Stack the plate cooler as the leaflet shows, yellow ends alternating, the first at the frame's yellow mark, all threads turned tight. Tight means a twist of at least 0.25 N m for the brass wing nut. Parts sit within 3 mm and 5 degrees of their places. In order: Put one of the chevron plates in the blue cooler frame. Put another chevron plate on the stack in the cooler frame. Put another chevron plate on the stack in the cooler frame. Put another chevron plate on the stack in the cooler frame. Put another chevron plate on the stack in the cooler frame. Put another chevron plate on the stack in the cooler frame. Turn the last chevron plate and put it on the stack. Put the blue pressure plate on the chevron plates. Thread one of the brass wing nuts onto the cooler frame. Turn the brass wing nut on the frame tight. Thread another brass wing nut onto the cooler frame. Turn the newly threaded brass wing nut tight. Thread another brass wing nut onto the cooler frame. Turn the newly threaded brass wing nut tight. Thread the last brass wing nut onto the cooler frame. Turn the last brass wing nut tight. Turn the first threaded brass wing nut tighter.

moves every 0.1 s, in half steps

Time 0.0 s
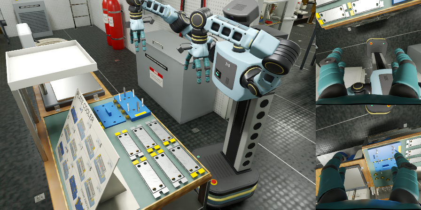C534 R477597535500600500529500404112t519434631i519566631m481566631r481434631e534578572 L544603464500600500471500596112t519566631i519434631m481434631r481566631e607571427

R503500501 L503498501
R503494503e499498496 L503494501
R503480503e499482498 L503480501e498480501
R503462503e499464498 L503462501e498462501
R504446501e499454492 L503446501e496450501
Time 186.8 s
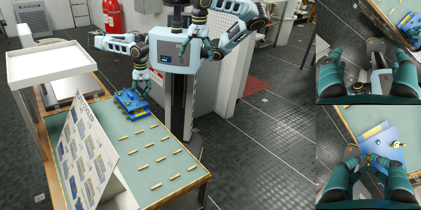C534 R483644494500600497400499493006t519489631i519512631m481511631r481489631e423593543 L545590482500600500406500533112t519566631i519434631m481434631r481566631e612558512

R514492491445572505500t500502499i500497499m500497499r500503499
R518492490440578511500t500505498i500491496m500492496r500508496
R521496487440578517500t500499500i500500501m500499500r500501500
R520502485446576522500t500503499i500494498m500493498r500507498
R515516487463554516500t500500501i500500501m500499500r500501500
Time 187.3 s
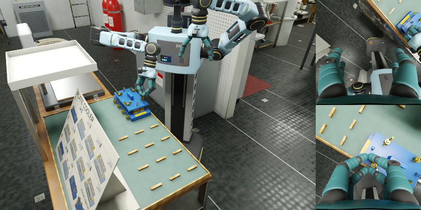C534 R486643490475588461415499552000t519492629i519506629m481506630r481493630e428586541 L545590482500600500406500533112t519566631i519434631m481434631r481566631e612558512

R509526489480528509500t500503499i500495498m500494498r500506498
R502524487t500498501i500504501m500503501r500497501
R494514483t500498501i500503501
R481504479m500503501
R465500482i500502501
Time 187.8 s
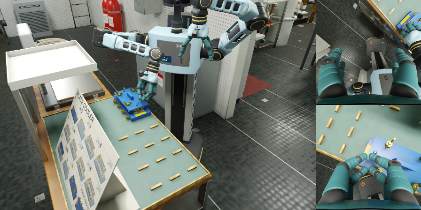C534 R485647485470586458419500558002t519491631i519509630m481508630r481491631e432587537 L545590482500600500406500533112t519566631i519434631m481434631r481566631e612558512

R451500497
R439500514
R440502534m500505502e453498549
R448502548m500508504
R471502558m500509504r500501500
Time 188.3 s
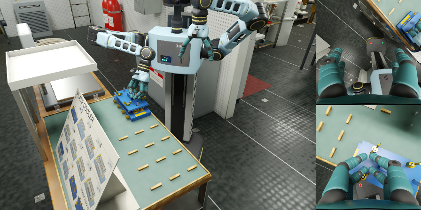C534 R475647489470586458419500558003t519490631i519509631m481508630r481490631e423587545 L545590482500600500406500533112t519566631i519434631m481434631r481566631e612558512

R495498556m500504502
R521500546m500501500
R540502533r500505498
R557502513m500498499
R565502493
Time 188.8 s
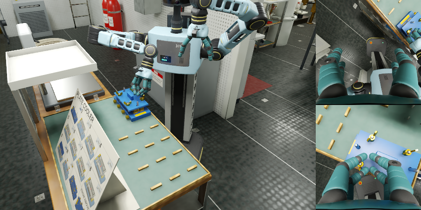C534 R480647497470585458419500558003t519490631i519509631m481510631r481495629e424586545 L545590482500600500406500533112t519566631i519434631m481434631r481566631e612558512

R561500468r500498501
R548500453r500496502
R527500447r500495503
R504500448r500495503
R478500459r500498501
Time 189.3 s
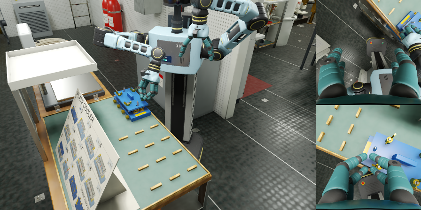C534 R487647487469586459419499559003t519490631i519510631m481511631r481491631e433586536 L545590482500600500406500533112t519566631i519434631m481434631r481566631e612558512

R459500471
R444500495m500499500
R435500515
R438500535m500504502
R448502548m500507503
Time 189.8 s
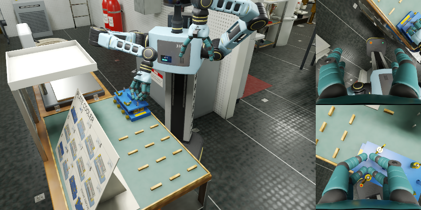C534 R476647487470586458419500558003t519490631i519510631m481506630r481490632e425588543 L545590482500600500406500533112t519566631i519434631m481434631r481566631e612558512

R470502556m500508502e467494540
R493500557m500504501
R520500548m500501500
R539500536r500505498
R556502516m500499500
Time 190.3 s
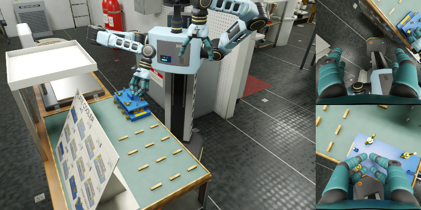C534 R477647497470585458419500559003t519490631i519510631m481510631r481492631e422586547 L545590482500600500406500533112t519566631i519434631m481434631r481566631e612558512

R564502496r500502499
R562500469
R550500454r500496502
R529500446r500494502
R506500448r500494502
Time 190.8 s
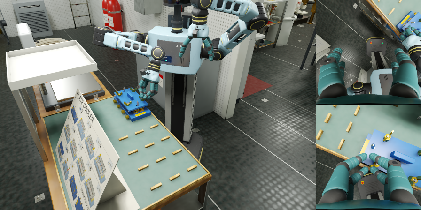C534 R487648490469586459419499558003t519490631i519510631m481511632r481493630e433586537 L545590482500600500406500533112t519566631i519434631m481434631r481566631e612558512

R480500458r500498501
R459500471m500497499
R445500493
R437500512
R439500532
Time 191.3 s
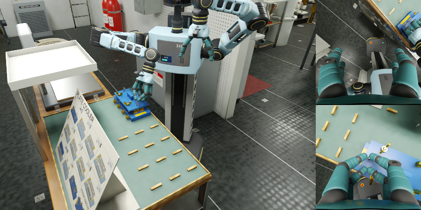C534 R479647486470586458419500558003t519490631i519510631m481503628r481490632e428587540 L546590482500600500406500533112t519566631i519434631m481434631r481566631e612558512

R447502549m500507503
R466502557m500508503
R491500557e483492525
R517500547m500501500
R537500536
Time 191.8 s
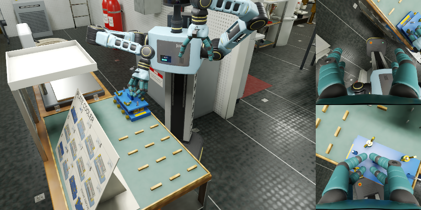C534 R475647495470585457419501559003t519490631i519510631m481511631r481487632e421587548 L545590482500600500406500533112t519566631i519434631m481434631r481566631e612558512

R554502518m500499500r500506498
R565502498
R562502471
R550500454r500496501
R529500446r500494502
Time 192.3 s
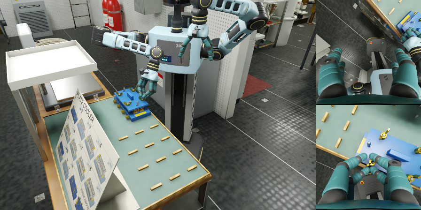C534 R486648493469586458419500558003t519490631i519510631m481511632r481496629e431586538 L545590482500600500406500533112t519566631i519434631m481434631r481566631e612558512

R509498449r500494502
R483498459r500497501
R463500472m500497498
R455500491m500498499
R458500505
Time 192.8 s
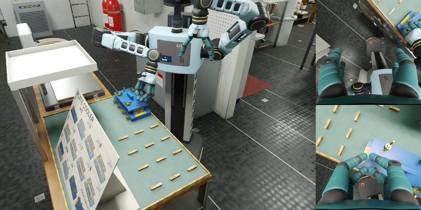C534 R482648485470586458419500558003t519490631i519510631m481505629r481490631e431587538 L545590482500600500406500533112t519566631i519434631m481434631r481566631e612558512

R471500509m500503502
Rm500506503
R491502505m500508504r500501500
R495502504m500510504
Rm500511504
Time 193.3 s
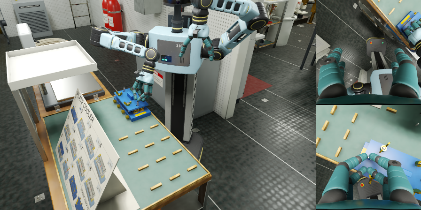C534 R480648486470586458419500558003t519490631i519510631m481503629r481489632e428587540 L546590482500600500406500533112t519566631i519434631m481434631r481566631e612558512

Rm500512504
Rm500513505
R497498503m500514505
R501490502m500514505
R503482501m500514504
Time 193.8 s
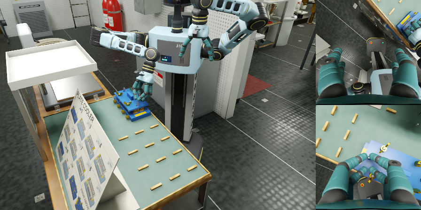C534 R480647485470586458419500559003t519490631i519510631m481510632r481490631e428587540 L545590482500600500406500533112t519566631i519434631m481434631r481566631e612558512

R503478503m500512503
R501478510511478494500m500508502
R502486518529448486500m500501500
R502494525546420481500m500493498
R500502527555406482500m500491497
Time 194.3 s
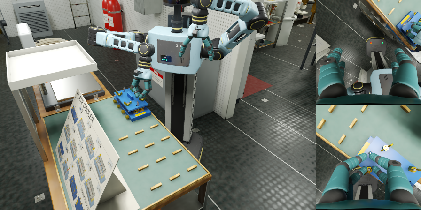C534 R481644488488594468405498531003t519490631i519510631m481516633r481490631e423588545 L545590482500600500406500533112t519566631i519434631m481434631r481566631e612558512

R503508528560400489500
R505514528560400497500
R507520523549420501500e519514473
R505526515528452501500
R502524508m500499500
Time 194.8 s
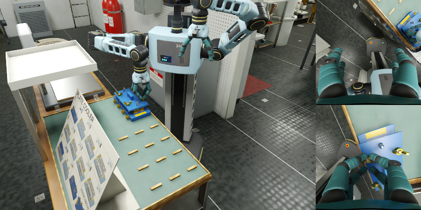C534 R482648493499600499404499473003t519490631i519510631m481511631r481490631e423593543 L545590482500600500406500533112t519566631i519434631m481434631r481566631e612558512

R501520504
hold
R499506503500500500500
hold
hold
hold
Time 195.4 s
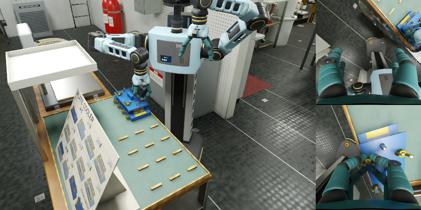C534 R482650493500600500404499472003t519490631i519510631m481510631r481490631e423594542 L545590482500600500406500533112t519566631i519434631m481434631r481566631e612558512

R501498502500532500500
R501498502500564500500
R501498502500600500500
R501500502500622500500
R501500502498634501500e503484503
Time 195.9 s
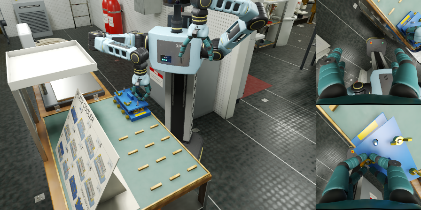C534 R482650494500600500402500521003t519490631i519510631m481510631r481490631e424593542 L545590482500600500406500533112t519566631i519434631m481434631r481566631e612558512

R501500502498640501500
R501500502498640501500
R501500502499640498500
R501500502499640498500e505482503
R499498503500642500500
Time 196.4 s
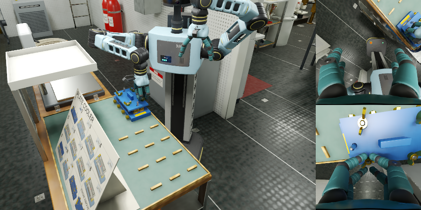C534 R482650493500600500469500595003t519490631i519510631m481510631r481491631e424590543 L545590482500600500406500533112t519566631i519434631m481434631r481566631e612558512

R499498503500642500500
R501498502500642500500
R499500503500640500500i500500501
R499500503500638500500e509478501
R499500503500624500500
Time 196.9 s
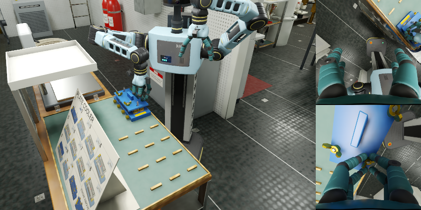C534 R482650494500600500567500575003t519490631i519509631m481510631r481491631e425586544 L545590482500600500406500533112t519566631i519434631m481434631r481566631e612558512

R499500503500608500500
R499500503500582500500r500498500
R499500503500558500500i500501500
R499500503500540500500
R499498503500530500500
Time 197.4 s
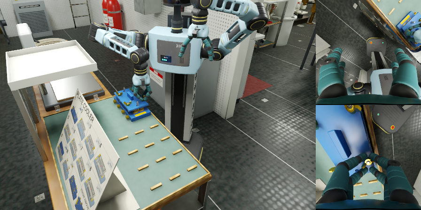C534 R482650494500600500597500525002t519490631i519509631m481510631r481492630e427583544 L545590482500600500406500533112t519566631i519434631m481434631r481566631e612558512

R499498503498526501500i500501500r500497501
R499498503498524501500
R499498503498524501500
R499498503500524500500
R499498503500524500500
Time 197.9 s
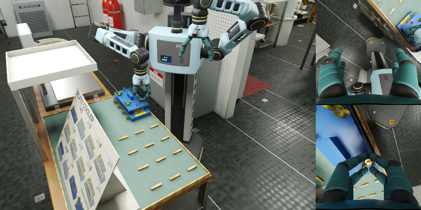C534 R482650494499600500600501506003t519490631i519509631m481510631r481492630e427582544 L545590482500600500406500533112t519566631i519434631m481434631r481566631e612558512

R499498503499524498500r500496502
R499498503499524498500
R499500503500524500500
R499500503500524500500
R499500503500524500500i500501500r500495502
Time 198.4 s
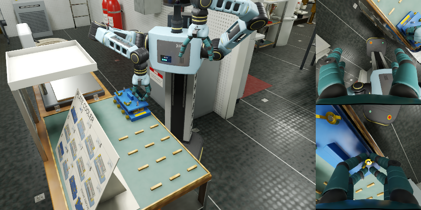C534 R482650493500600500599500489003t519490631i519509631m481510631r481492631e427581544 L545590482500600500406500533112t519566631i519434631m481434631r481566631e612558512

R499500503500524500500
R499500503500524500500
R499500503500522500500r500494502
R499500503500518500500
R499500503500512500500
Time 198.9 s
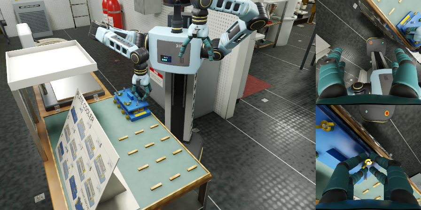C534 R482650493500600500597500475003t519490631i519509631m481510631r481492631e427581545 L545590482500600500406500533112t519566631i519434631m481434631r481566631e612558512

Ri500502500r500493502
hold
hold
R499494503500458500500i500502501e498502501
R499490503500416500500r500492502
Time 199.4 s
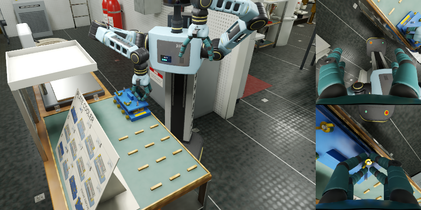C534 R482650493499600500597501477003t519490631i519510631m481510631r481491631e427581545 L545590482500600500406500533112t519566631i519434631m481434631r481566631e612558512

R499484503500380500500i500501501
R501482502500364500500i500499500r500501500
R501480502500358500500r500504499
R501482502500354500500r500505498e495514497
R501488502500354500500r500504499e495514497
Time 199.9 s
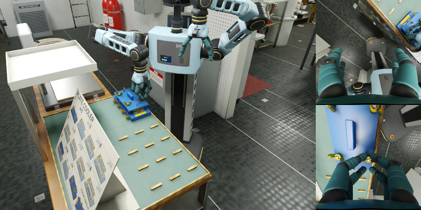C534 R482647493500600500574500568004t519490631i519510631m481510631r481488632e426584544 L545590482500600500406500533112t519566631i519434631m481434631r481566631e612558512

R501494502500354500500e496516495
R501498502500356500500r500501500
R499500503500356500500
R499500503500354500500
R501500502500354500500
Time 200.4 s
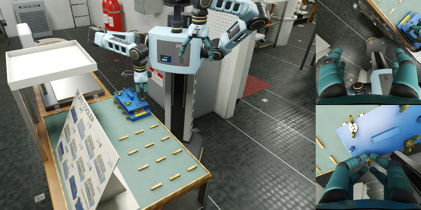C534 R482646494500600500475500597003t519490631i519510631m481510631r481490631e424588543 L545590482500600500406500533112t519566631i519434631m481434631r481566631e612558512

R501500502500354500500e500516494
R501500502500354500500
R499504503500354500500
R499510503500362500500
R499520503500404500500
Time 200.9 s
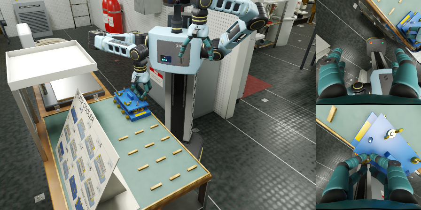C534 R482647494500600500406500533003t519490631i519510631m481510631r481490631e424592542 L545590482500600500406500533112t519566631i519434631m481434631r481566631e612558512

R501524502500450500500
R501520502
hold
hold
hold
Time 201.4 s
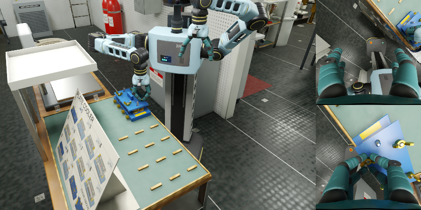C534 R482650494500600500400500502003t519490631i519510631m481510631r481490631e423595542 L545590482500600500406500533112t519566631i519434631m481434631r481566631e612558512

hold
R501498502498512501500
R501498502498522501500
R501498502500528500500
R499500503500526500500
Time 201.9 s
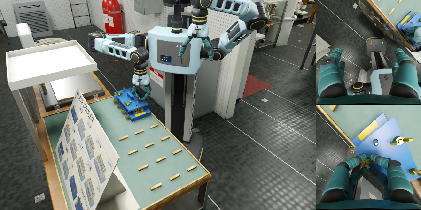C534 R482650493499600500401499512003t519490631i519510631m481510631r481490631e423595542 L545590482500600500406500533112t519566631i519434631m481434631r481566631e612558512

R499500503500524500500e501492502
R499500503500524500500
R501498502500524500500
R501498502500524500500
R501498502500524500500
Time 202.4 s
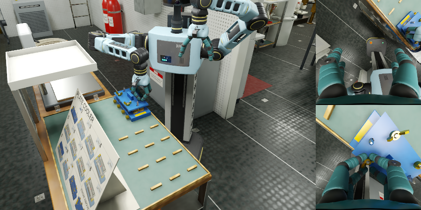C534 R482651493500600500405500531002t519490631i519509631m481510631r481491631e424593542 L545590482500600500406500533112t519566631i519434631m481434631r481566631e612558512

R501498502500524500500
R501498502500524500500
R501498502498524501500
R501498502498520501500
R501498502500514500500i500501500r500498500
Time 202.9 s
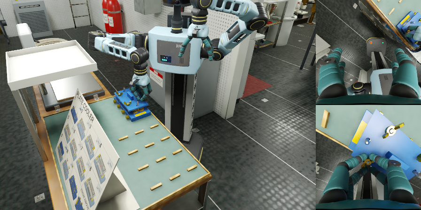C534 R482650493499600500411500545002t519490631i519509631m481510631r481491631e424593542 L545590482500600500406500533112t519566631i519434631m481434631r481566631e612558512

R501498502500510500500
R501498502500510500500
R501498502500510500500
R501498502500510500500
R501498502500510500500i500502501r500497501
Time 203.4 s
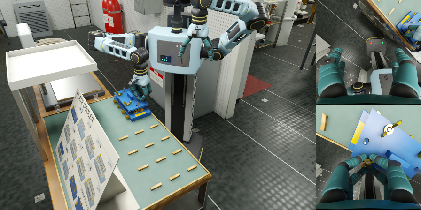C534 R482651493499600500414499551002t519490631i519509631m481510631r481491630e424593542 L545590482500600500406500533112t519566631i519434631m481434631r481566631e612558512

R501498502500510500500
R501498502500508500500
R501498502499508498500
R501498502499510498500
R501498502500510500500
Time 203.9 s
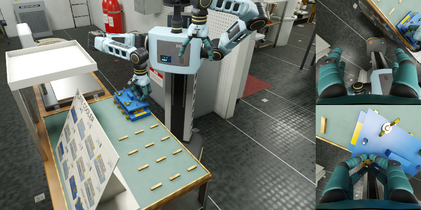C534 R482651494500600500416500555002t519490631i519509631m481510631r481491631e423593543 L545590482500600500406500533112t519566631i519434631m481434631r481566631e612558512

R501498502500510500500r500497501
R501498502500510500500i500503501r500496501
R501498502500510500500
R501498502500510500500r500496502
R501498502500510500500
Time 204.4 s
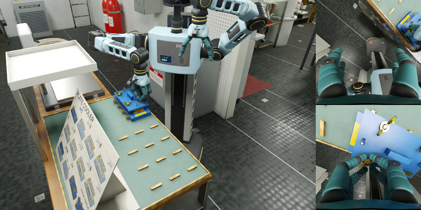C534 R482651494500600500420500560002t519490631i519509631m481510631r481491631e424593542 L545590482500600500406500533112t519566631i519434631m481434631r481566631e612558512

R501498502500510500500
R501498502500510500500
R501500502500510500500i500503501
R501500502500510500500
R501500502500510500500i500504501r500495501
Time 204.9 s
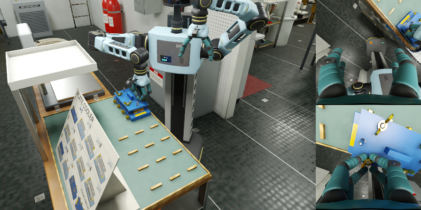C534 R482650494500600500424500565002t519490631i519509631m481510631r481491631e424593542 L545590482500600500406500533112t519566631i519434631m481434631r481566631e612558512

R501498502500510500500
R501498502500510500500
R501498502500510500500
R501498502498510501500
R501498502498510501500
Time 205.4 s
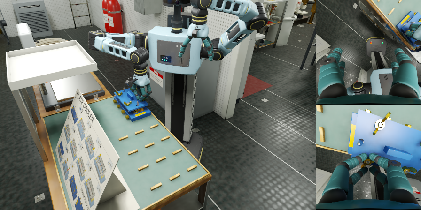C534 R482651494499600500428500569002t519490631i519509631m481510631r481491631e424592542 L545590482500600500406500533112t519566631i519434631m481434631r481566631e612558512

R501498502500510500500r500494501
R501498502500510500500
R501498502500510500500r500494502
R501498502500514500500
R501498502500520500500i500505501
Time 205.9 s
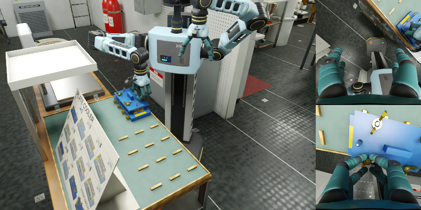C534 R482651494499600500433500574002t519490631i519509631m481510631r481491631e424592543 L545590482500600500406500533112t519566631i519434631m481434631r481566631e612558512

R501498502500524500500
R501498502500526500500r500494502
R501498502500526500500
R501498502500526500500
R501498502500526500500i500505502r500493502
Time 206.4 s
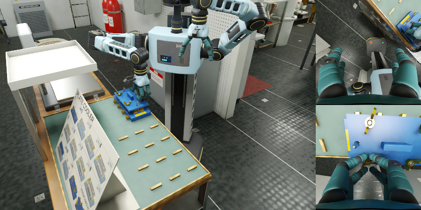C534 R482651494500600500446500584002t519490631i519509631m481510631r481491631e424592543 L545590482500600500406500533112t519566631i519434631m481434631r481566631e612558512

R501498502500524500500
R501498502500520500500
R501498502500516500500e501492502
R501498502500512500500i500506502
R501498502500510500500r500492502
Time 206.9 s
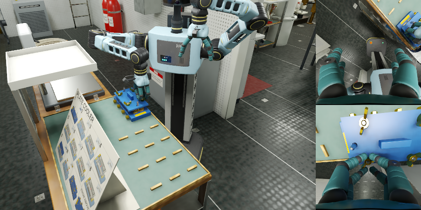C534 R482651494500600500456500590002t519490631i519509631m481510631r481491631e424591543 L545590482500600500406500533112t519566631i519434631m481434631r481566631e612558512

R501498502500510500500
R501498502500510500500
R500498500500510500500
R500498500500510500500
R500498500498512501500r500492503
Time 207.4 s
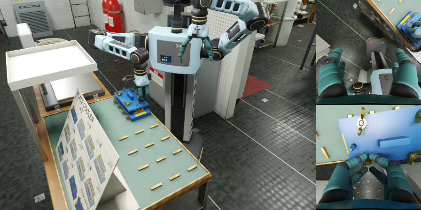C534 R482651494499600500461499592002t519490631i519509631m481510631r481491631e424591543 L545590482500600500406500533112t519566631i519434631m481434631r481566631e612558512

R501498502498512501500
R501498502499510498500
R501500502499512498500i500506502
R500500500500516500500r500491502
R501500502500520500500i500507502
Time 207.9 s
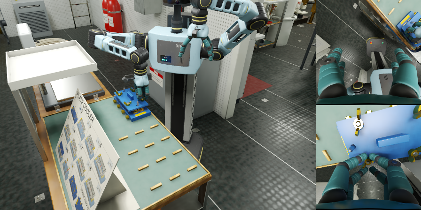C534 R482651494500600500468500595002t519490631i519509631m481510631r481491631e424591543 L545590482500600500406500533112t519566631i519434631m481434631r481566631e612558512

R500500500500524500500
R500498500500526500500
R500498500500526500500r500490503
R501498502500526500500
R498498501500526500500
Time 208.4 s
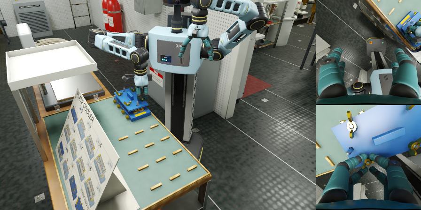C534 R482651494500600500484500599002t519490631i519509631m481510631r481491631e424590543 L545590482500600500406500533112t519566631i519434631m481434631r481566631e612558512

R498500501500526500500
R500500500500528500500
R500500500498526501500
R498500501498526501500
R498500501500526500500i500507502r500489503
